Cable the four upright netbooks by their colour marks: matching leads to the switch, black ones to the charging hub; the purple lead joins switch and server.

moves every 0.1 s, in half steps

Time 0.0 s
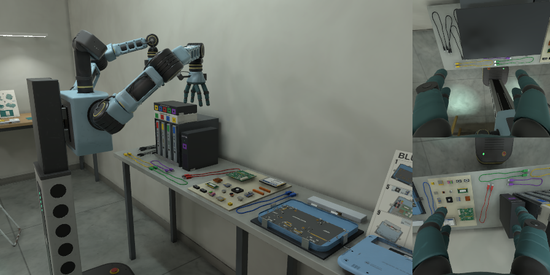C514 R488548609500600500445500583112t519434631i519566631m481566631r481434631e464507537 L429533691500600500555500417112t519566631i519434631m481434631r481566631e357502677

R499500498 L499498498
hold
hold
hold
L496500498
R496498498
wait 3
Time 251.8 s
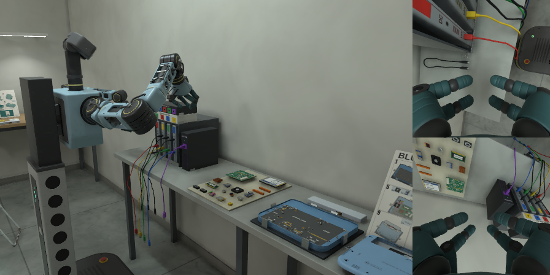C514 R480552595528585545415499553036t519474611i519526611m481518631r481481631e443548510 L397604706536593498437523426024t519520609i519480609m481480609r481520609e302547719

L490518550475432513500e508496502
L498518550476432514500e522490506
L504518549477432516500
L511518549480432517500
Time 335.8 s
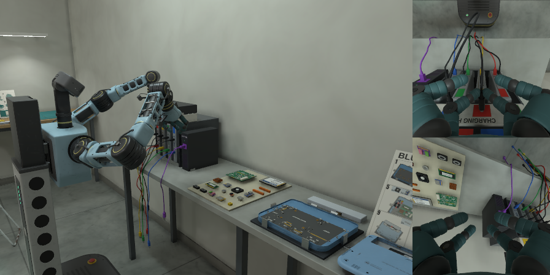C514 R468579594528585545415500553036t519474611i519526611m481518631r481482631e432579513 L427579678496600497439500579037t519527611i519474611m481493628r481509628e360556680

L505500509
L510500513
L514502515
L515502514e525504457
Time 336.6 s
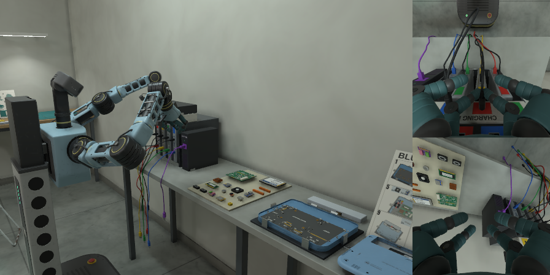C514 R468578593528585545415500553036t519474611i519526611m481518631r481482631e432579513 L429580679494600496439499579037t519527611i519474611m481494627r481508628e365558670

L504496507
L497496502
L494496501
hold
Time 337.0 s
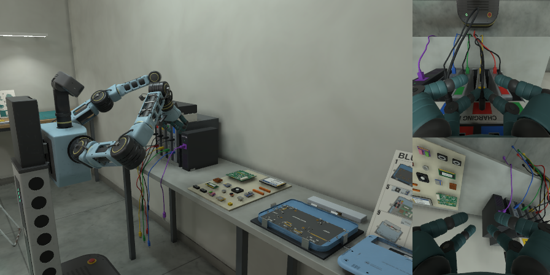C514 R468579594528585545415500553036t519474611i519526611m481518631r481482631e432579513 L429580679495600497439499579037t519527611i519474611m481495627r481508628e362555673

hold
hold
hold
hold
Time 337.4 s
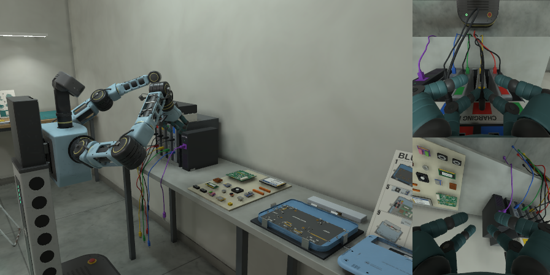C514 R469579594528585545415500553036t519474611i519526611m481518631r481482631e432579513 L429580679495600497439499579037t519527611i519474611m481495627r481508628e361554674

Lm500495501r500501498
Lm500487502r500509498
Lm500487501
Lm500487500r500509497
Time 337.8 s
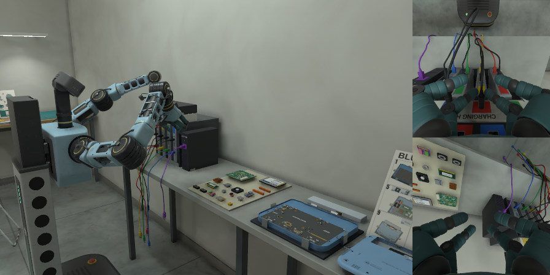C514 R469579594528585545415500553036t519474611i519526611m481518631r481482631e432579513 L429579680496600497439500579037t519527611i519474611m481485629r481514626e361554674

Lm500493501r500508500
Lm500499502r500503504
Lm500502502r500498504
Lr500497503
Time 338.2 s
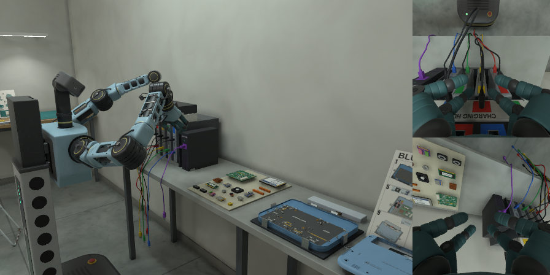C514 R469579594528585545415500553036t519474611i519526611m481518631r481482631e432579513 L429579679496600497439500579037t519527611i519474611m481480630r481520628e361554674

Lr500499502
Lr500500502
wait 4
L496500500
hold
hold
L478484487
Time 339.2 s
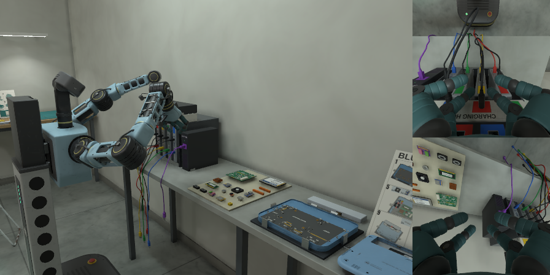C514 R469579594528585545415500553036t519474611i519526611m481518631r481482631e432579513 L429579680496600497439500579037t519527611i519474611m481481631r481518631e361553674

L461468474497498499500
L451458473479496496500
L452460482457492495500
L451466497439490495500
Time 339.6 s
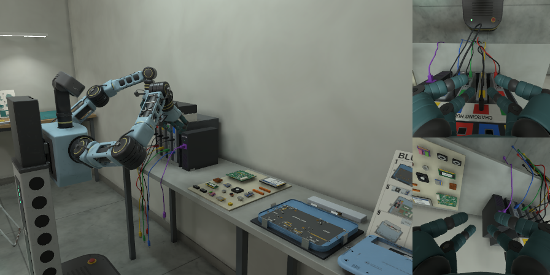C514 R468579594528585545415500553036t519474611i519526611m481518631r481482631e432579513 L423574675498599488438508578037t519527611i519474611m481481631r481518631e354549680

L447472509428488497500e446516586
L435476516423486500500e436532599
L423478523422484502500e429554610
L413484529421482505500e421582617
